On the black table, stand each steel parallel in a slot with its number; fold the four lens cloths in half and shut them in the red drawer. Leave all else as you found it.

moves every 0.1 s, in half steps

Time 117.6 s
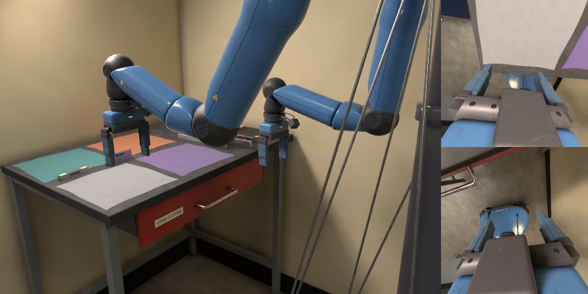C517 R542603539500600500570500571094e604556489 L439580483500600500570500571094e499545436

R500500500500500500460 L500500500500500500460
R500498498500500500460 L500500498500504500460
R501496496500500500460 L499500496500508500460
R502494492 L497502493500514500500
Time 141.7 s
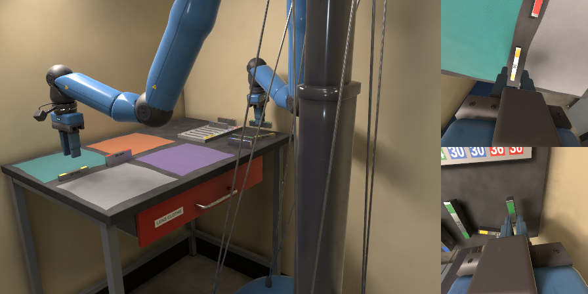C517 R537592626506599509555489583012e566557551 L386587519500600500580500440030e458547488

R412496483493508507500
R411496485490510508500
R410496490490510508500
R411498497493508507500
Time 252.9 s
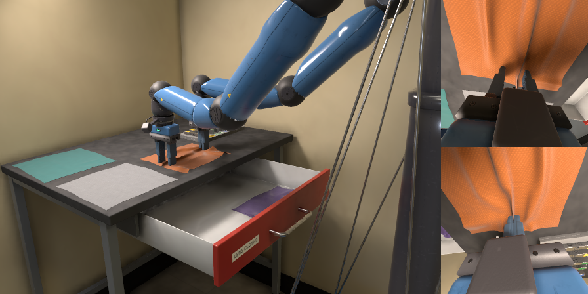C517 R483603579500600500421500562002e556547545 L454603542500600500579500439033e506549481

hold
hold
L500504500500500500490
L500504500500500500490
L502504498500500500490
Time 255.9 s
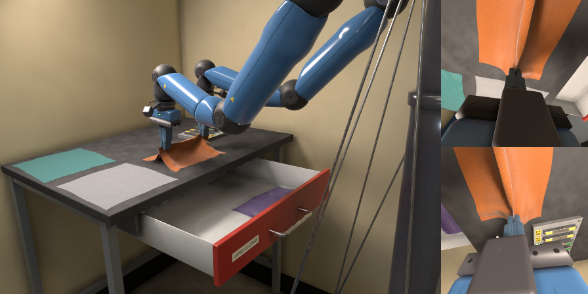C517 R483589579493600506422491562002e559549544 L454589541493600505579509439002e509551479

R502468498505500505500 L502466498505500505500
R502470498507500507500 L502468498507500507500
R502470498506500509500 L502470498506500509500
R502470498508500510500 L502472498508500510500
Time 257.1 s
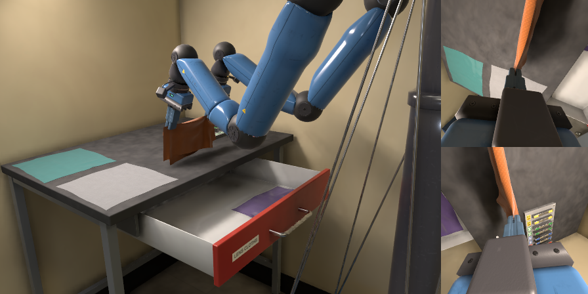C517 R490572576473594521426466558002e568558538 L461572539473594521574534442002e517559473

R547496489503500505500 L547498489502500502500
R549500487 L549500487503502505500
R549500487502500502500 L547498487
R549500487504500503500 L547500487502500502500
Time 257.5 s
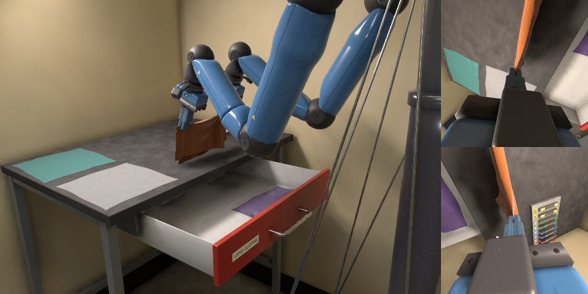C517 R501572573471593523427463557002e577563535 L471572536471593523573537443002e524563468

R549500487504500503500 L549500487504500503500
R549500489504502503500 L549500487504500503500
R549500489503502505500 L549500487502500502500
R549500487 L549500487501500504500
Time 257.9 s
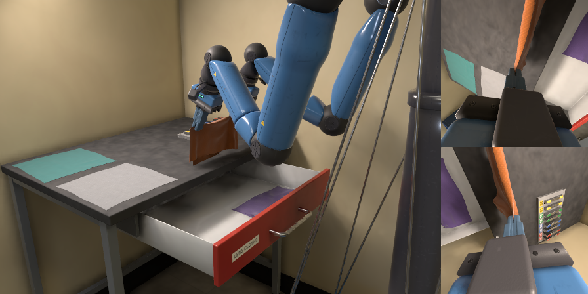C517 R512572571468591526429459557002e587567531 L482572533468591525572541443002e531566463

R549500487502500502500 L547500489503500505500
R549500489504500503500 L547500489504502503500
R549500489504500503500 L549500487502502502500
R549500487504500503500 L549500487502500502500
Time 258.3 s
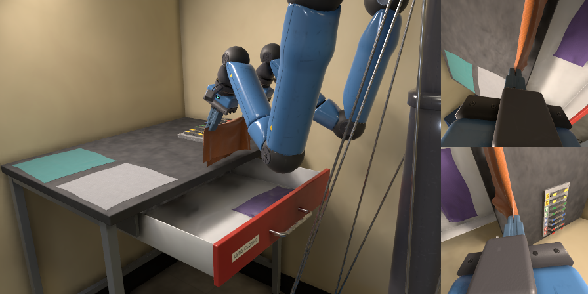C517 R523572568466590527430456556002e597570527 L493572531466590527570544444002e537569457

R547500487504500503500 L547500489504500503500
R543500488502500502500 L543500490504500503500
R538500491502502502500 L536500491502500502500
R530500494502502502500 L528500491502500502500
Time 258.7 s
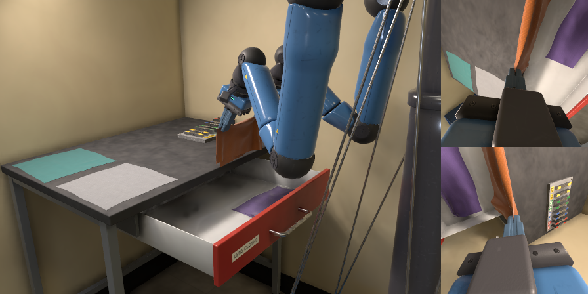C517 R532572566464589529431454556002e607572522 L502572528464589529569546445002e541570452

R519500496502500502500 L520500494
R511500498 L509500498
L502500500
hold
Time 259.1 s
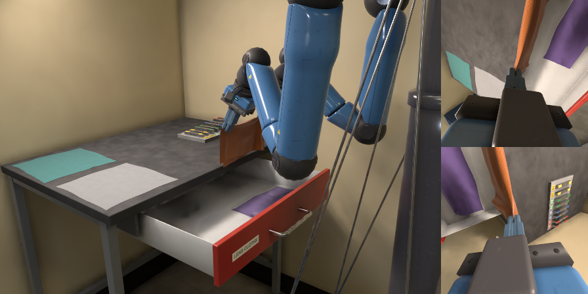C517 R534572565463588530431453555002e610572521 L504572528464588529569547445002e542571451

hold
hold
hold
hold
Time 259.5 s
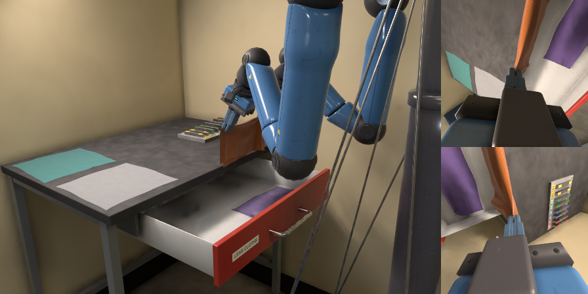C517 R534572565463588530431453555002e610572521 L504572528464588529569547445002e542571451

hold
hold
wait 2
R500500500 L500502500
R500510500498500498500 L500510500498500500500
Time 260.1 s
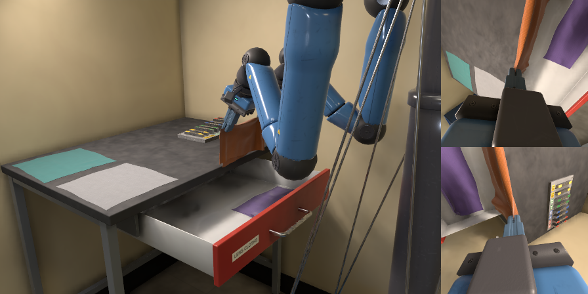C517 R534572565463588530431453555002e610572521 L504572528464588529569547445002e542571451

R500522500 L500522498496500497500
R500534500497500495500 L500534498497500495500
R502542498493500493500 L502542500495500493500
R502546500493500493500 L502548500494500491500
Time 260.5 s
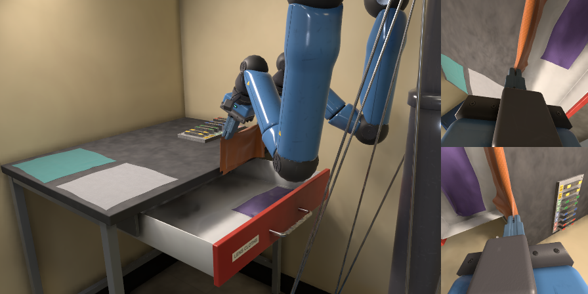C517 R534579565467591527429458557002e612572520 L504580528467591527571543444002e542571449

R500550500494500491500 L500550498494500491500
R500552500494500491500 L500552498493500493500
R500552500493500493500 L500552500493500493500
R502552500493500493500 L500552500494500491500
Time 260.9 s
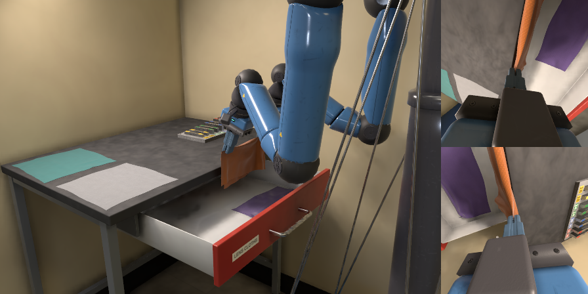C517 R534591565473594522427466559002e613572519 L504591528473594522573535442002e543571447

R502552498494500491500 L500550498494500491500
R503548496494500491500 L505548497493500493500
R505544495493500493500 L507544495493500493500
R512538492493500493500 L510536492493500493500
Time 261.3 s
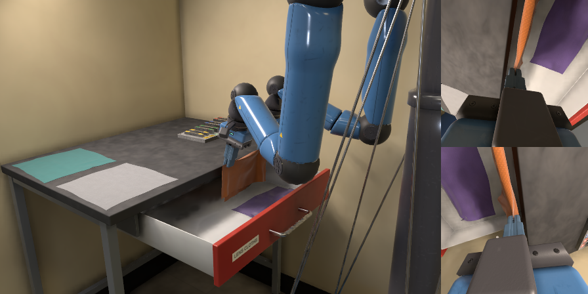C517 R535602565480596517425474560002e613572519 L505602527479596517575527440002e542571446

R514532489495500493500 L514532489495500493500
R517526487495500495500 L517528485495500493500
R519526485495500495500 L519526485495500493500
R520526483495500493500 L519526485495500495500
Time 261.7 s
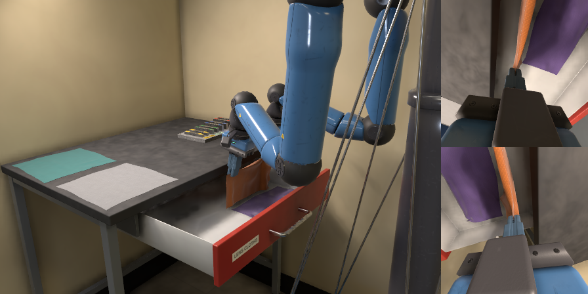C517 R539609562484598513424480561002e616572518 L509609524484598513577520439002e543572444

R520526483495500493500 L520526483495502495500
R519524485495500495500 L520526483495502493500
R519524485495500495500 L519524485497500493500
R522526484497500495500 L519524485497500495500
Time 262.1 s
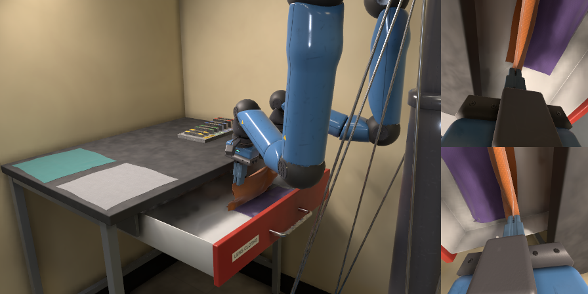C517 R543615558489599509423485562002e619572516 L513615521489599510577515438002e544572441

R520526483497500495500 L520526483494500497500
R519524485497500495500 L520526483497500495500
R519526485497500495500 L519524485497500495500
R520526483497500495500 L520524483497500495500
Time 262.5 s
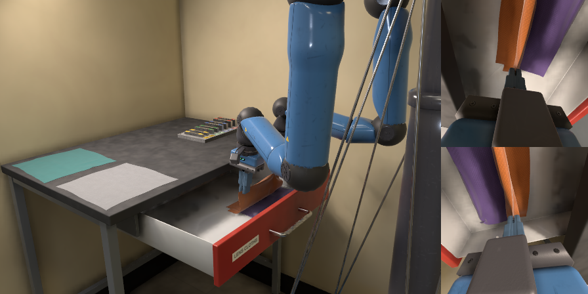C517 R547621555492599507422490562002e623572514 L517621518492599507578510438002e546572438

R519524485497500495500 L520526483497500495500
R519524485497500495500 L519526485497500495500
R522526484497500495500 L519524485497500495500
R520524483496500497500 L520524483497500495500
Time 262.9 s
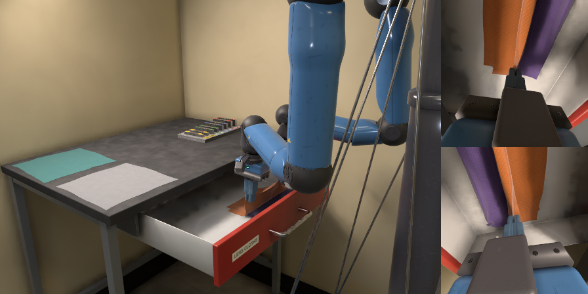C517 R552627551496600504422494562002e626571513 L522627514495600504578506437002e546572435

R519522485496500497500 L520522483497500495500
R517518487497500495500 L517518487496500497500
R514514489 L514514489
R514512489498500498500 L513512488498500498500
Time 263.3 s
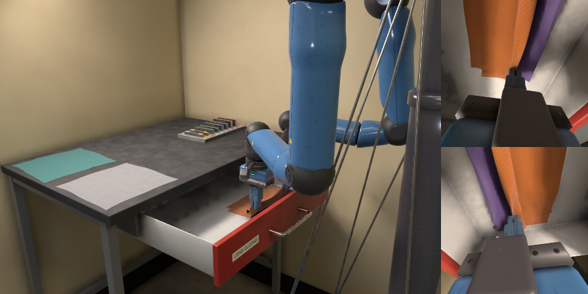C517 R555631548498600502422497563002e629571512 L526631511497600502578503437002e547572432

R514512489 L514512489
R514512489498500498500 L514512489498500498500
R514510489 L515512487498500498500
R514510489498500498500 L514510489498500498500
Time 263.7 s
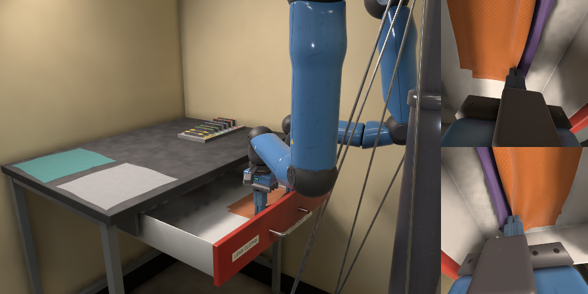C517 R559634546499600501422499563002e631570511 L529634508499600501578501437002e548572430

R514508491 L512508490
R507506495498500500500
hold
L500500500
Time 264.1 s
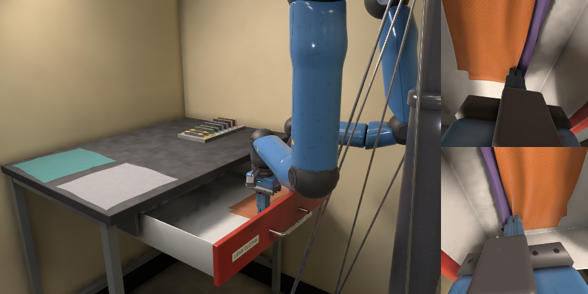C517 R560635544500600500422500563002e633570510 L530635507500600501578501437002e548572429

hold
R500498500500500500522 L500500500498500500522
hold
hold
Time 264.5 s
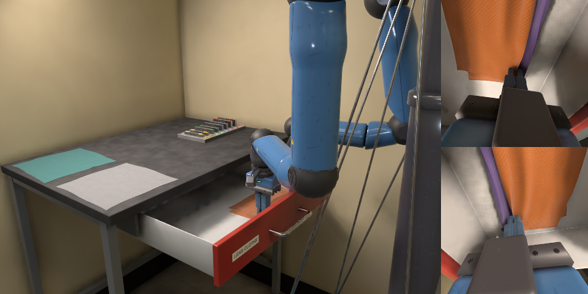C517 R560635544500600500422500563007e633570510 L530635507500600500578500437013e548572429

hold
hold
R500500500
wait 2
R500488500 L500488500
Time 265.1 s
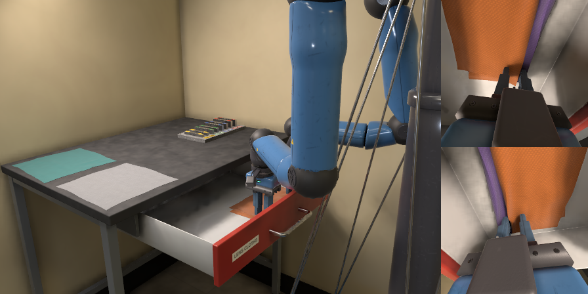C517 R560635544500600500422500563024e633570510 L530635507500600500578500437024e548572429

R500474500 L500474500
R500468500 L500468500
R498468502 L498466502
R496466501 L496466501
